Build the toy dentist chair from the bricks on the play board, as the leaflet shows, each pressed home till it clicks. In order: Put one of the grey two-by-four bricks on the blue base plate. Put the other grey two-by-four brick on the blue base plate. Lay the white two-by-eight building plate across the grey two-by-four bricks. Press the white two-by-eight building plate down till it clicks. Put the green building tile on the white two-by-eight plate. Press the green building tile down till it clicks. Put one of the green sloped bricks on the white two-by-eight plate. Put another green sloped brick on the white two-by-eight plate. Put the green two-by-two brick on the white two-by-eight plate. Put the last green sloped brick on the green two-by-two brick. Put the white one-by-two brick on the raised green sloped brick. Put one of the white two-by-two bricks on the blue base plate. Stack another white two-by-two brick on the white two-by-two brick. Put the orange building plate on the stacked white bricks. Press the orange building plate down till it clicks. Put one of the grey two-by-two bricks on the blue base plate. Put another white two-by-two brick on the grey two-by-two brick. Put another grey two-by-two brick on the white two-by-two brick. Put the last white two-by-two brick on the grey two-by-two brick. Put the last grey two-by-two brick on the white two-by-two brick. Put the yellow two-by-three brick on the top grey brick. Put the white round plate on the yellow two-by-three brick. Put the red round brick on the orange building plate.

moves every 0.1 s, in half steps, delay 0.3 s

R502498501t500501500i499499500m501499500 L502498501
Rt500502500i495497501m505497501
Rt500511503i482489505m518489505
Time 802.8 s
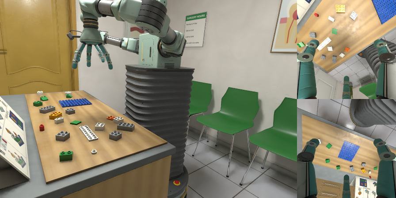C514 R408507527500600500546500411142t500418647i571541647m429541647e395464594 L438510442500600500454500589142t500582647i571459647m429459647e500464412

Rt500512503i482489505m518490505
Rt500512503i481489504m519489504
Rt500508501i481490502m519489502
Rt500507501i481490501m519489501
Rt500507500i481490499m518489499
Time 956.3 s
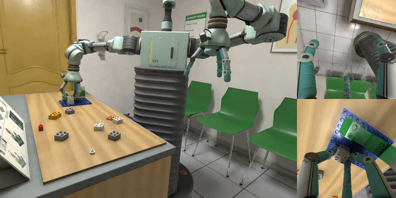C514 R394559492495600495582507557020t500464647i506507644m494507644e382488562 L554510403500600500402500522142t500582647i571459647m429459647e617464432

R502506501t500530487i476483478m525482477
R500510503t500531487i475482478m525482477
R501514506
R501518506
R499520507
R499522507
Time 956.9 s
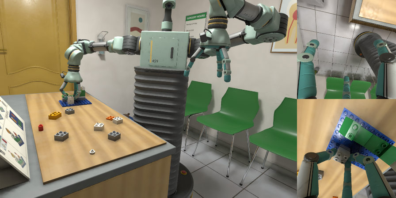C514 R394560491495600495582507557019t500466646i505507643m495507643e382488562 L554510403500600500402500522142t500582647i571459647m429459647e617464432

R499522507
R499518507
R501508506
R502498504
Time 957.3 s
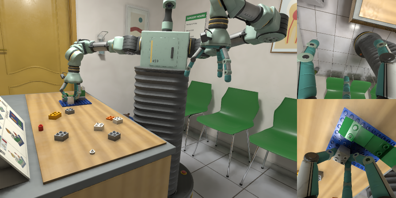C514 R394561491494600494582508557018t500466646i505507643m495507643e382488562 L554510403500600500402500522142t500582647i571459647m429459647e617464432

R503496503
R503496503
hold
hold
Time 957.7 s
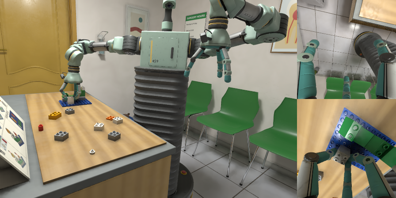C514 R394561491495600494582508557019t500466646i505508643m495508643e382488562 L554510403500600500402500522142t500582647i571459647m429459647e617464432

hold
Rt500509497i494492496m507491495
Rt500482499i513503503m487503503
Rt500480499
Rt500479499i513504503m487504503
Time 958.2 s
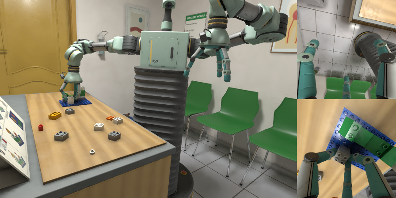C514 R394561491495600495582507557019t500466646i505508643m495508643e382488562 L554510403500600500402500522142t500582647i571459647m429459647e617464432

Rt500494500i509504502m490504502
Rt500505501m496502501
Rt500510501i502501500
Rt500508501
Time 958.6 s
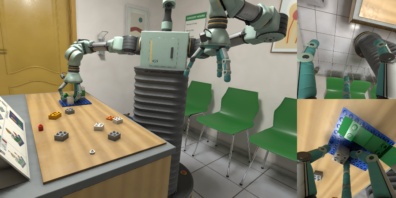C514 R394561492495600495582507557047t500445645i517510646m483510646e382488562 L554510403500600500402500522142t500582647i571459647m429459647e617464432

hold
hold
hold
R502472501
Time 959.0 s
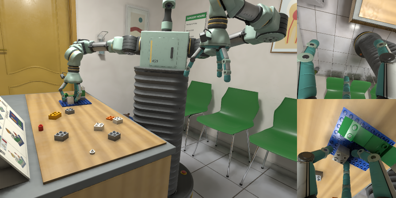C514 R394561492495600495582507557045t500454646i520512646m480512647e382488562 L554510403500600500402500522142t500582647i571459647m429459647e617464432

R502446501
R502420501505500497500
R502412501510500490500
R503434500510500490500
R503464500
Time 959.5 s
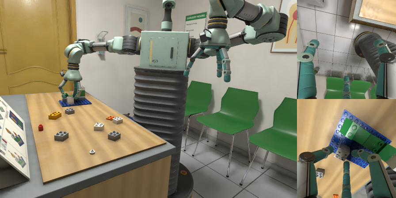C514 R394556492495600495582507557045t500455646i520512646m480512647e383488563 L554510403500600500402500522142t500582647i571459647m429459647e617464432

hold
hold
hold
Rt500498501i502501501m498501501
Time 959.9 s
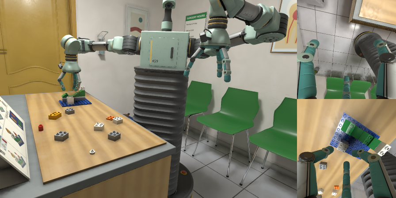C514 R394546491500600500582500557045t500455646i520512646m480512647e382486561 L554510403500600500402500522142t500582647i571459647m429459647e617464432

R502496501t500492502i515508505m486508504
Rt500476503i529516505m472516504
Rt500469500i543524500m458524500
Rt500475499m462522497
Ri525515495m473515495
Rt500493499i513508496
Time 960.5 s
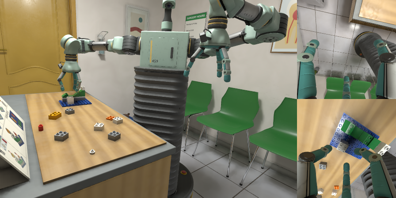C514 R394546492500600500582500557069t500446649i532518651m468518651e382486561 L554510403500600500402500522142t500582647i571459647m429459647e617464432

Rt500496499m495503498
Rt500496499
R504496501500498500500t500503499i498499499m502499499
R521482486500488500500t500513500i490494500m510494500
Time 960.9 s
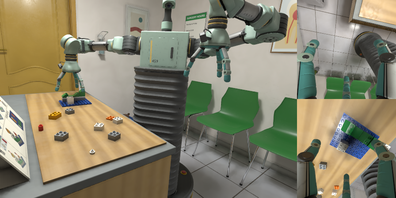C514 R394546492500600500582500557142t500420648i568539648m430540648e382486561 L554510403500600500402500522142t500582647i571459647m429459647e617464432

R545466470500474500500i490494500
R569468450500450500500t500510500i490494500m509495500
R582484440500428500500t500506499i490495499m509495499
R585500440500412500500t500505500i490494500m509495500
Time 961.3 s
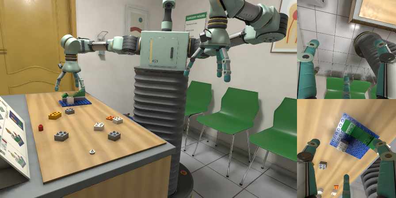C514 R395545491500600500581500558139t500422647i567538647m433539647e382486560 L554510403500600500402500522142t500582647i571459647m429459647e617464432

R579506443500406500500t500505500i490494500m509495500
R574506450498406499500t500506500i489494500m510494500
R570506452498406499500t500507500i489494500m510495500e503470402
R566504453498406499500t500508499i489494499m510495499
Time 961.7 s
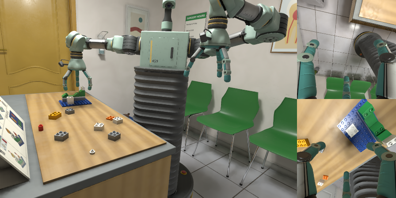C514 R407542481500600501555500584111t500434647i554531646m445532647e379481546 L554510403500600500402500522142t500582647i571459647m429459647e617464432

R563504454500406500500t500509500i489494495m510494498
R562504455500406500500t500509500i490494491m510494494
R561506457498406499500t500509500i489494487m510494490
R561506457498406499500t500509499i496498494m510494488
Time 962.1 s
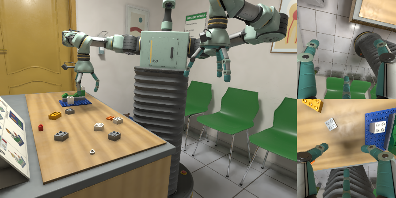C514 R419544472500600500500500600088t500442647i541524646m456526647e378476529 L554510403500600500402500522142t500582647i571459647m429459647e617464432

R561506457498406499500t500512493i497498495m504498494
R564504456500404500500t500512490i499499498m503498495
R564504456500404500500t500512488e535480410
R566506453500406500500t500510496i494497497m507496496e542478408
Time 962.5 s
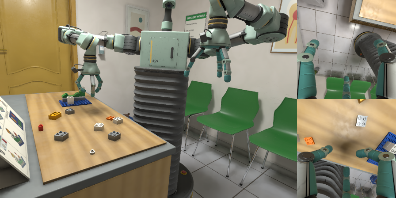C514 R430545464500600500446500584061t500453646i529517635m469518637e381473513 L554510403500600500402500522142t500582647i571459647m429459647e617464432

R568506452500406500500t500498501i500500499m501500499
R573508448500406500500t500499499
R577510444498406499500t500502497i497498499m503498499
R575532445500414497500t500510495i489493494m511493494
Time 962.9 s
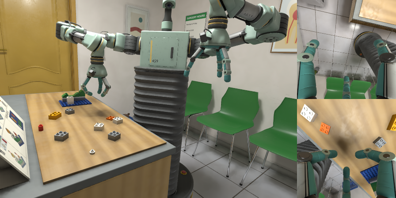C514 R440546456500600500409500541046t500468635i527515633m473515632e387470498 L554510403500600500402500522142t500582647i571459647m429459647e617463432

R569556450500426497500t500501499i501501501m499501501
R548568467500450500500t500498499
R525566485
R508548496
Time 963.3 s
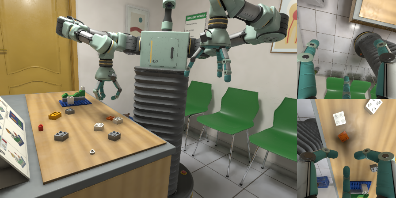C514 R453549446500600500401500487038t500471634i523513631m477513630e397468481 L554510403500600500402500522142t500582647i571459647m429459647e617464432

R500530503
R499514504m499500500
hold
hold
